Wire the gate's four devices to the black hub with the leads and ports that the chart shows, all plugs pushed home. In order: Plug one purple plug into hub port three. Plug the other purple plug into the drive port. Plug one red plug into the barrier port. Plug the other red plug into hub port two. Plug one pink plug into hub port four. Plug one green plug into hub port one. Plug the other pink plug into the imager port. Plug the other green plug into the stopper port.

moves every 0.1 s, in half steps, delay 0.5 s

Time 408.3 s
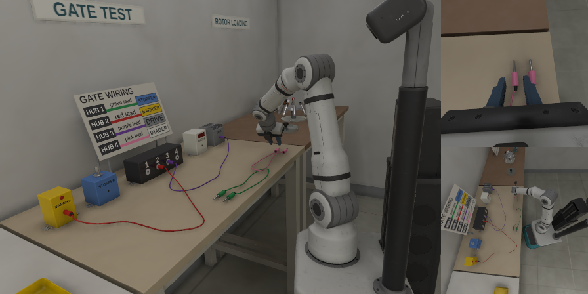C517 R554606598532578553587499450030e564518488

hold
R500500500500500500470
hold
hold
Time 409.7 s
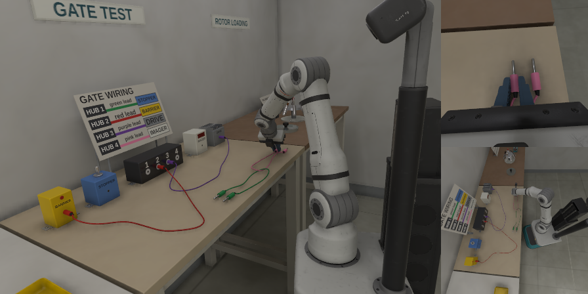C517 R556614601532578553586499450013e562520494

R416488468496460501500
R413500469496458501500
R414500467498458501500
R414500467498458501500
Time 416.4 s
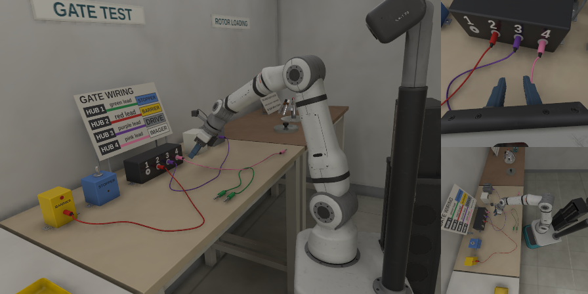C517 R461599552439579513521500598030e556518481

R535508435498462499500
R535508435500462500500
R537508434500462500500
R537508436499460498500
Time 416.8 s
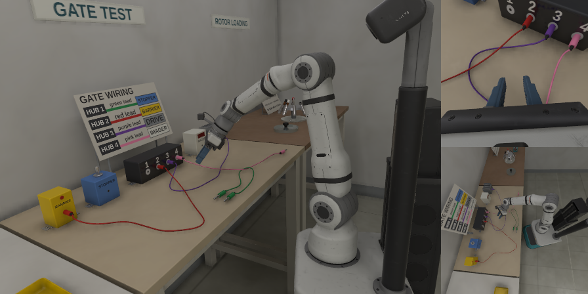C517 R469600537439579494490500600030e562516476

R537508436499460498500
R537508436500460500500
R537506434500462500500
R537506436500462500500
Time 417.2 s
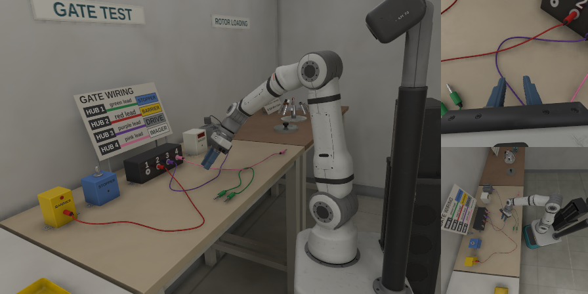C517 R475602525442579479467500594030e564516473

R536508439498464499500
R531506450498470499500
R522504465501478498500
R512502480501488498500
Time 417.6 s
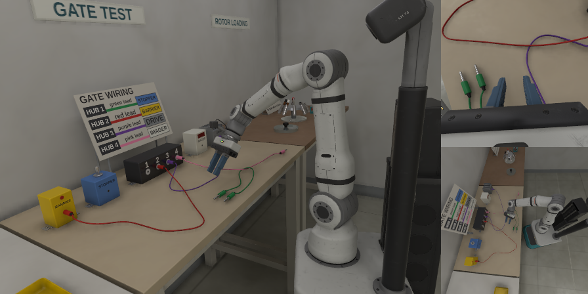C517 R483603510451579462439500580030e568515469

hold
hold
hold
R494518492500498500500
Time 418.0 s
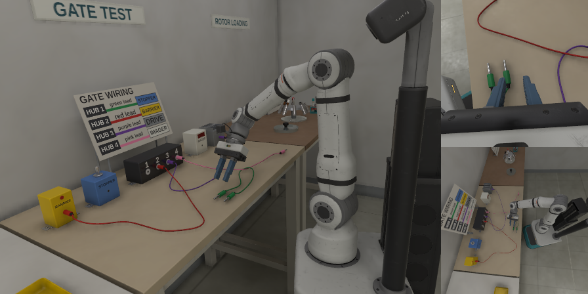C517 R490605499461579452423501564030e570515467

R490538483500494500500
R489546480
R493538488
R498524493
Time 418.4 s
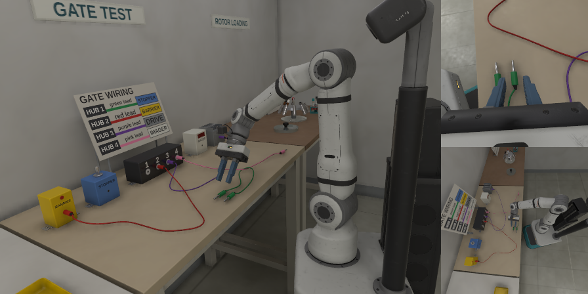C517 R491605497463579451421501561030e570515467

R498512499
hold
hold
R500500500500500500470
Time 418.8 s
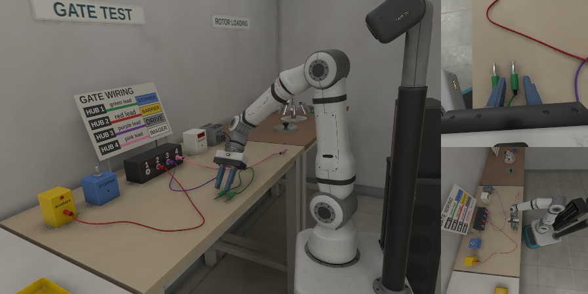C517 R489612494465579450419501559030e567515469

hold
hold
hold
hold
hold
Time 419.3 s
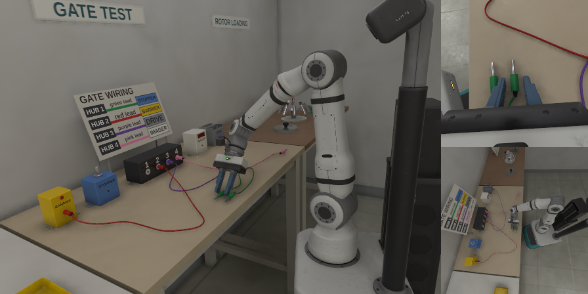C517 R489614494465579450419501559030e566515470

hold
hold
R495470503
R488442505500504500500
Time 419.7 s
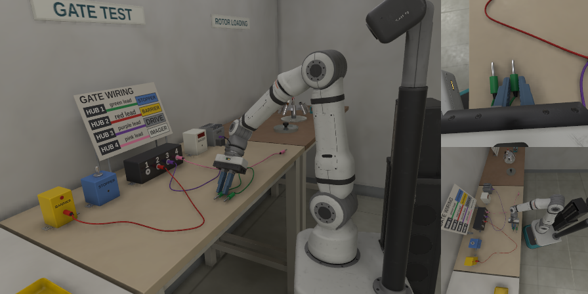C517 R489614494465579450419501559014e566515470

R476434512500514500500
R464448519501524498500
R453470526501534496500
R451488526503538497500
R451500528502540499500
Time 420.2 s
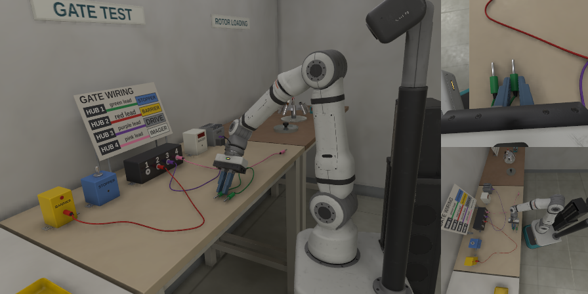C517 R489613494465579450419501559013e566515470

R453500528502540499500
R453500528501542498500
R453498528501542498500
R453498528502540499500
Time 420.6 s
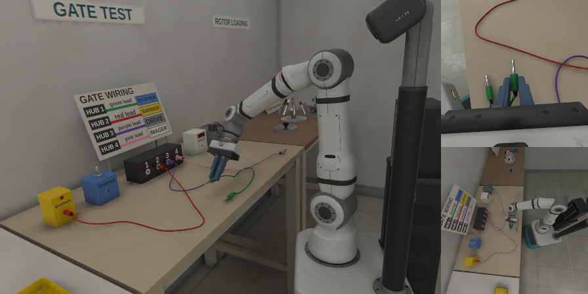C517 R481602498458580458432502573013e569515467

R455498529502540499500
R455500527502540499500
R455500529502542501500
R453498528502542501500
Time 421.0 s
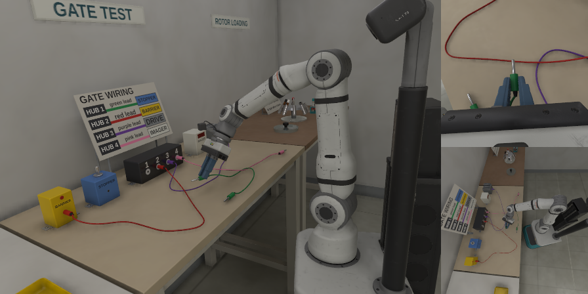C517 R471602504449581472455502589013e567515468

R455498529502540501500
R455500529502540501500
R456498529499542502500
R457498527499542502500
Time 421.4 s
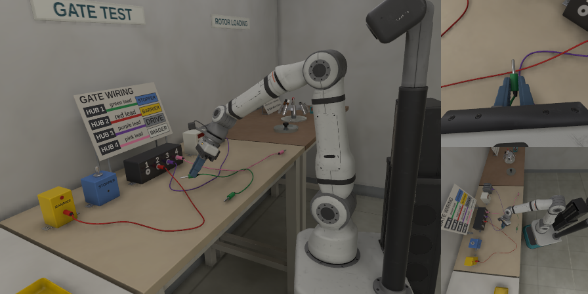C517 R461602510445583489482501598013e564515469

R457498527501540502500
R455500527501540502500
R455500529501540504500
R451508534501536504500
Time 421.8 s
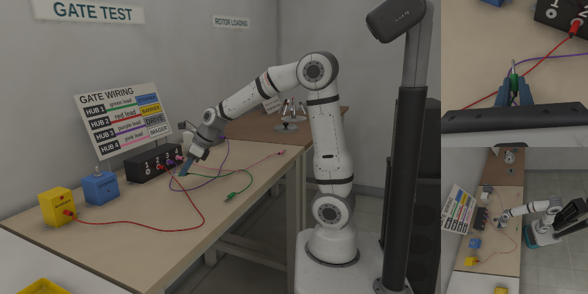C517 R453602515444582504507500600013e561516471

R447516535501528502500
R449524533500518500500
R458524525
R477514516
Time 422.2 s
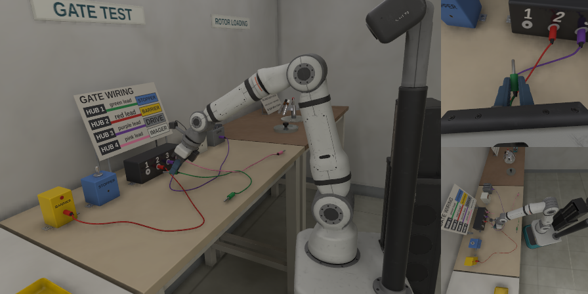C517 R443602522447582523538499592013e551518473

R492504506
hold
hold
R489500511
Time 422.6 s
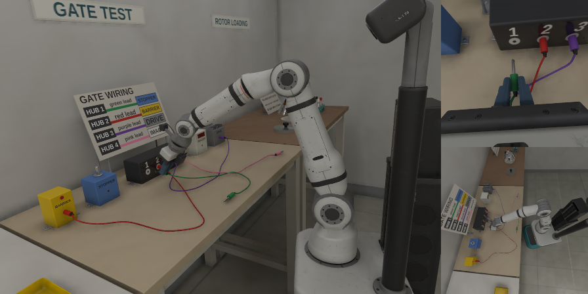C517 R434605528450581532553499585013e542520476

R477498523500502500500
R472500525
R474500518
R477498516
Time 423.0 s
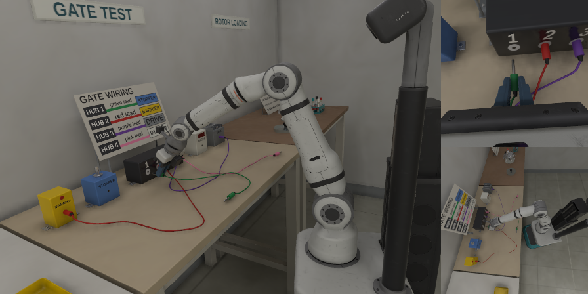C517 R431606530450581532554499584013e539522478

R477500516
R475500516
R475500516
R472500517
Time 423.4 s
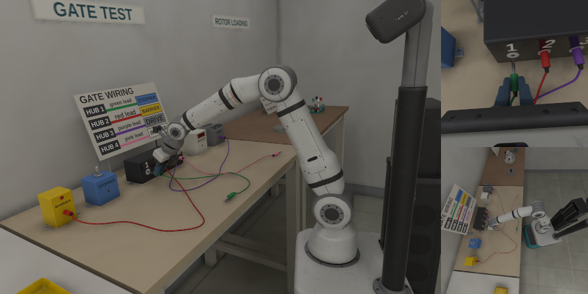C517 R426606534451581532554499584013e534524480

R470500519
R475500516
hold
hold
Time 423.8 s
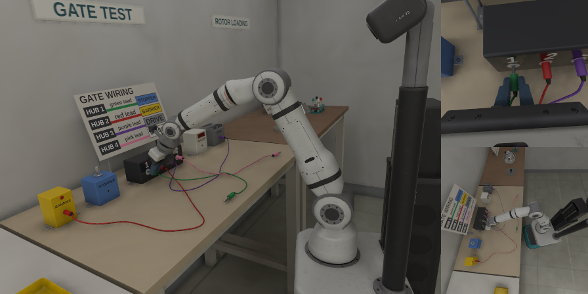C517 R422606537451581532554499584013e530526482

R495500503
R501500498
R502500499
hold
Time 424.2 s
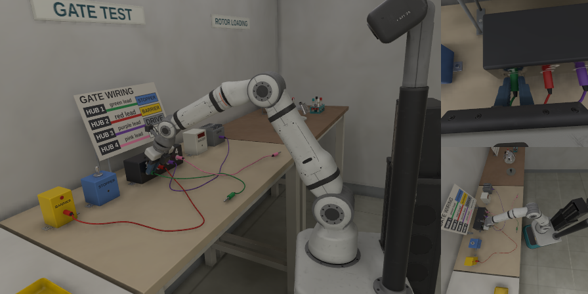C517 R420606538452582532555499584013e528528483

hold
R502500499498500499517
hold
hold
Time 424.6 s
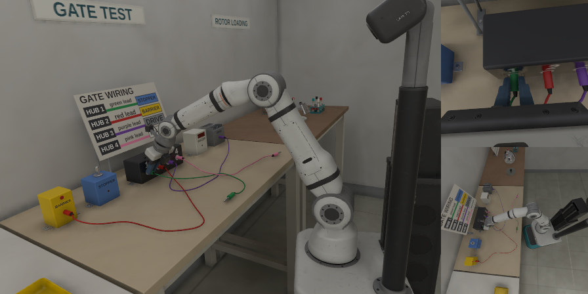C517 R420606538451581532554499584013e529527483

hold
hold
hold
R508488494
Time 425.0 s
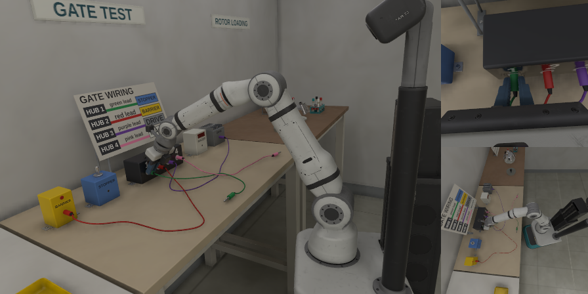C517 R420606538451581532554500584017e529527483

R525468484
R547452480502504501500
R568452486502510501500
R581466502500520500500
R587486524501530498500
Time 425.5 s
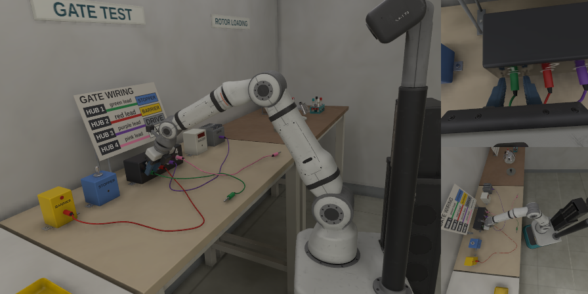C517 R420607538451581532554500584030e529527483

R589502539501538498500
R589508544501540498500
R592506542502540501500
R590506542502540501500
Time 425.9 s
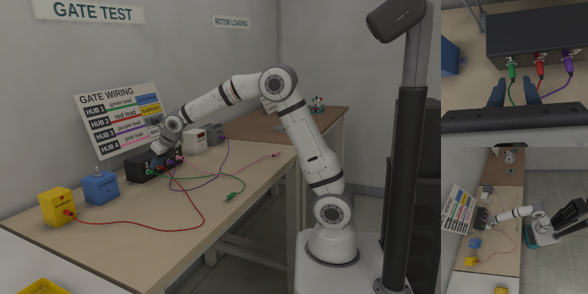C517 R428599535452581534557499582030e538522479

R590506542502540499500
R592506542501540498500
R593506540502540499500
R593506540502540499500
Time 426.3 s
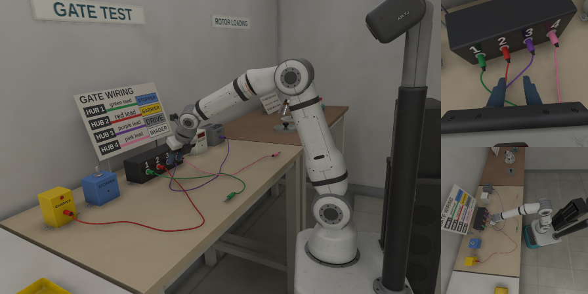C517 R449598542463581546577499564030e550518475

R591506540502540499500
R591506540500540500500
R593506540501540498500
R593506540502538499500
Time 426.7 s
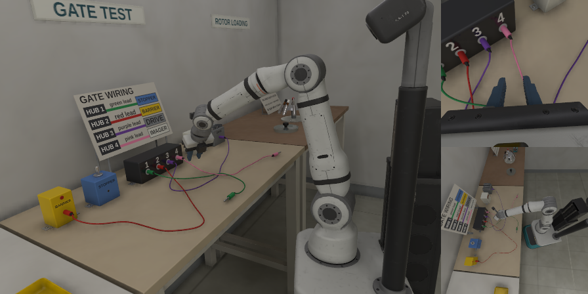C517 R467599550477580556592499540030e556517474

R593506539502538499500
R592504536502540501500
R592506536502540501500
R591506538502540499500
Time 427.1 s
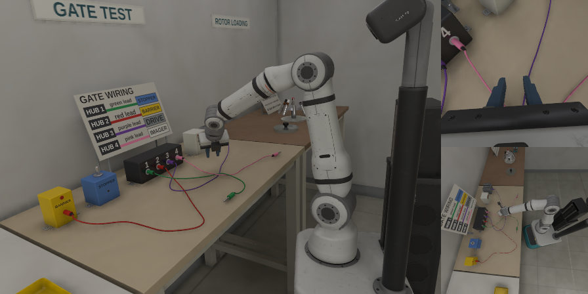C517 R484600557491579560599498517030e559516473

R591506538501540498500
R589506537501540498500
R592506536502540499500
R592506534502540499500
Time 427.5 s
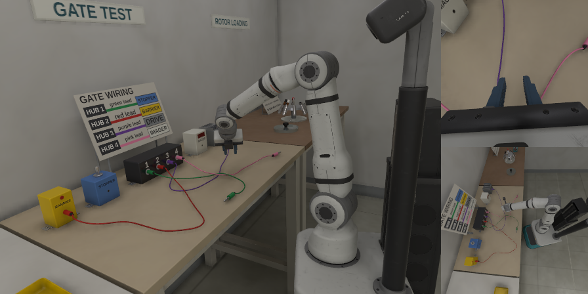C517 R503601565508579561599498490030e562516473

R590506534502538501500
R590504534502538501500
R579504530502534499500
R560502523501528498500
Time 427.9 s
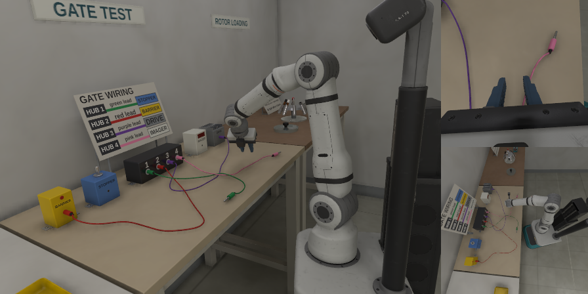C517 R524603574527578557591498459030e562516477

R537502515501516498500
R517500507500508500500
hold
hold
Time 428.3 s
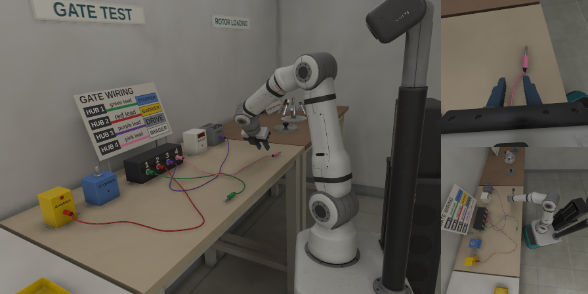C517 R540604580539577550579499439030e562517480

R500500500
R503512503
R511532511500498500500
R514544516
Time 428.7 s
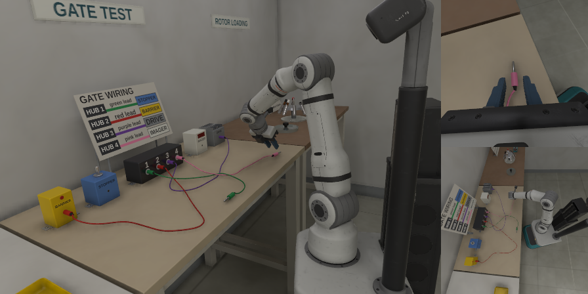C517 R549604583546577544570499429030e562517484

R513544514
R507534506
R503520503
hold
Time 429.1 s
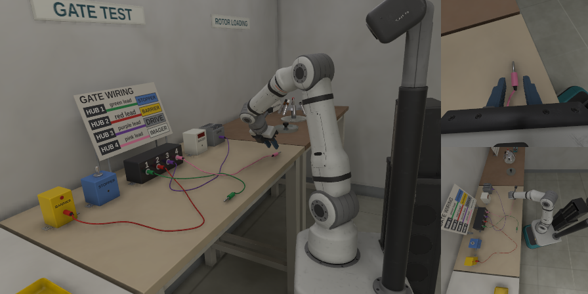C517 R549605583546577544570499428030e561518484

hold
R500500500500500500470
hold
hold
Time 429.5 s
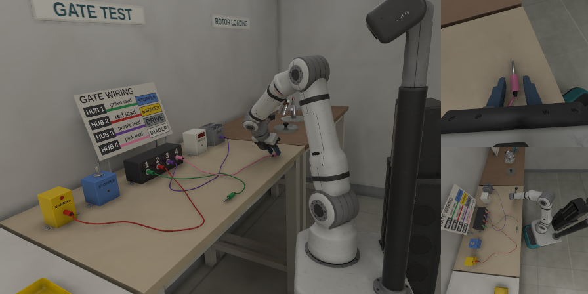C517 R552614586546577544570499429030e560519489

hold
hold
hold
hold
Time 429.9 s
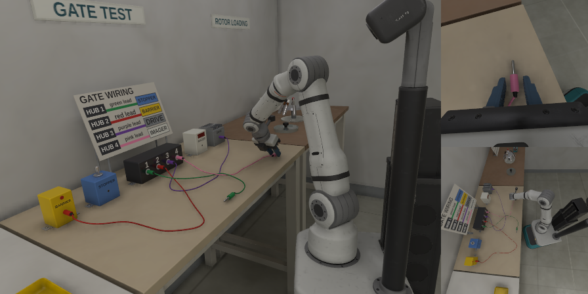C517 R552614586546577544570499429027e560519489

hold
R496470501
R487442503500498500500
R473432507500486500500
R463450513498474501500
R456472517496466501500
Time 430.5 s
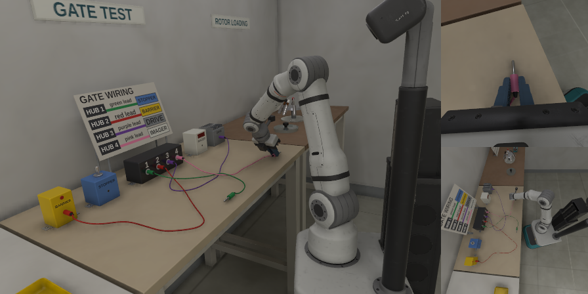C517 R552614586546577544570499429013e560519489

R452488516496462501500
R450498517496460501500
R452500516497460503500
R452500516497460503500
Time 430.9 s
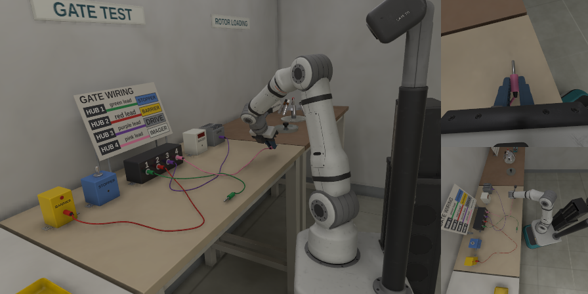C517 R548604587543577547575499433013e561518486

R453500514497458503500
R451500513498458501500
R453500514498460501500
R450500515499460502500
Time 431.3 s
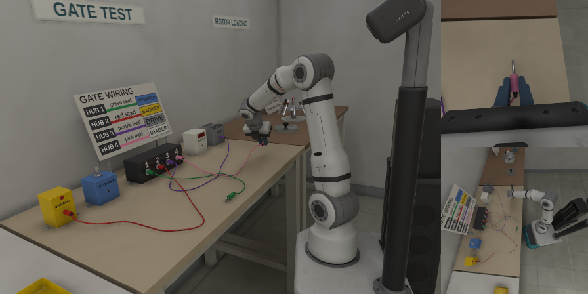C517 R537602591527579554591497459013e562517484

R450500515499458502500
R451500513499458502500
R451498511499460502500
R451498511499460502500
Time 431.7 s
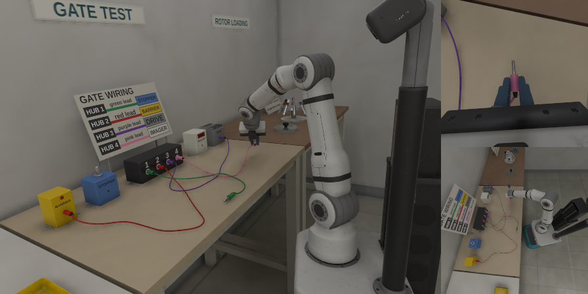C517 R528602593512581558598498483013e562517484

R451498511501458502500
R453500514501458502500
R453500512501460502500
R451498511502460501500
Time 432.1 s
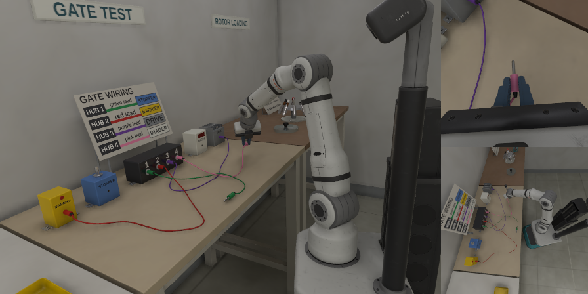C517 R517602596492582557599499515013e561518486

R452498509502458501500
R452498509501458502500
R452500509503458503500
R452500509503458503500
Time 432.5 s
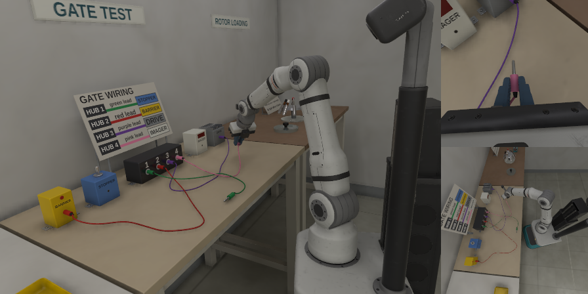C517 R507602599475581553591500542013e560519490

R451500511503460503500
R448508516503464503500
R442518521504472501500
R445524524502484501500
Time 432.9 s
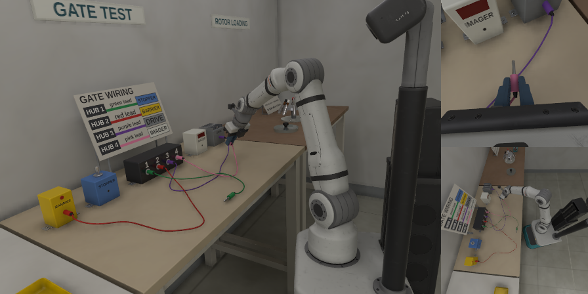C517 R499602601462580545577501563013e558521494

R456522523
R475514514499498502500
hold
hold
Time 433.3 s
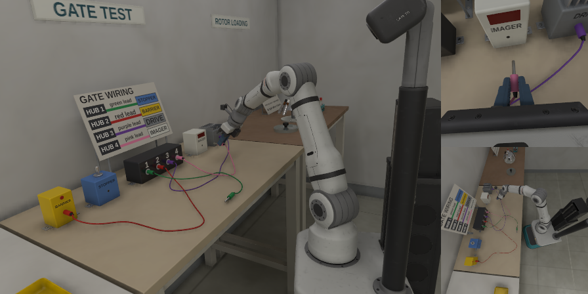C517 R487604604449579534556500583013e553525504

hold
R497500503
R488498513
R479498523502500501500
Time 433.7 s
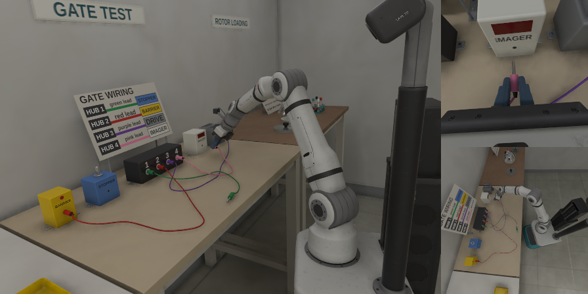C517 R481607607447578533554501584013e550529509

R475498524
R474500520
R475498516
R475500516
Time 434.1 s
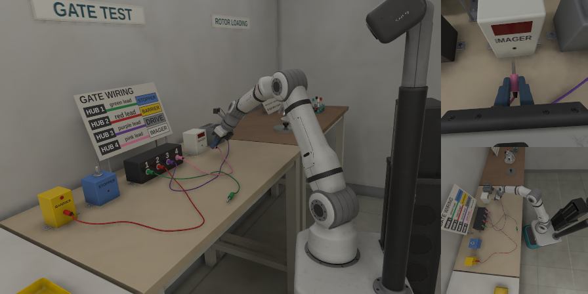C517 R480607608447578533554501584013e550529509

R475500516
R474500518
R472500517
R472500517501500502500
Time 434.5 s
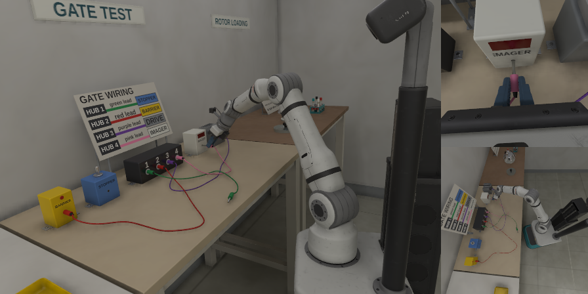C517 R475607613447578533554500584013e546532514

R477500514
hold
hold
R495500503
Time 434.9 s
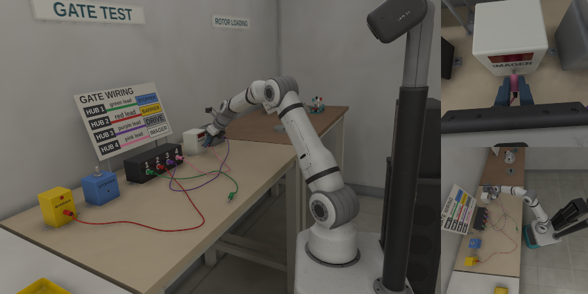C517 R471607615448579533553500585013e544534516

R501500498
R502500499
hold
hold
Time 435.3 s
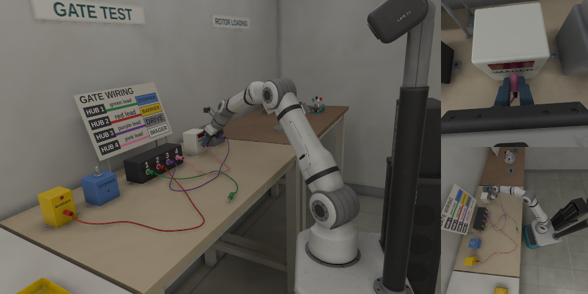C517 R470607616448579533553500585013e543536518

R502500499500500500517
hold
hold
hold
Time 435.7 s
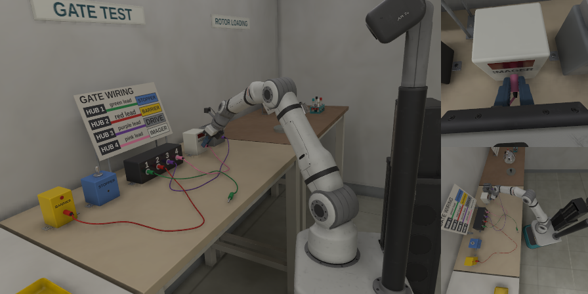C517 R470607616447578534553500584013e543535517

hold
hold
R510488494
R528468483
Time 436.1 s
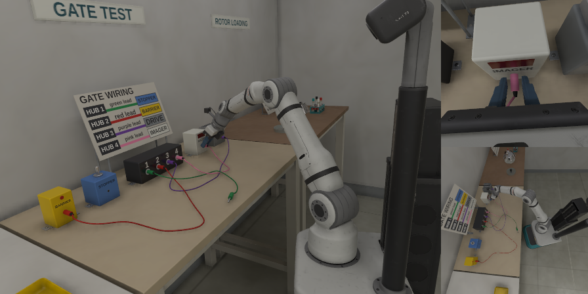C517 R470607616447578534553500585030e543535517

R541452464500496500500
R545450442500488500500
R538466423500478500500
R526486406498468499500
R518502397498462499500
R513508394500458500500
